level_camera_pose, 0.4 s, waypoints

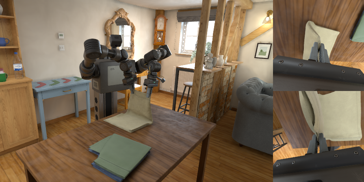R -14 387 1318, 27 96 7, -65 24 -72, 7. L 98 387 1223, -14 99 -6, -66 -14 -73, 7. Base. Camera 612, 1 28 96, 100 -3 0
R496597579527596507435524428007 L525597556486599494434486427007 B500500500

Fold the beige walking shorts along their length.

R499597582527596509438524426005 L528597560486599493436486424004 B504500476
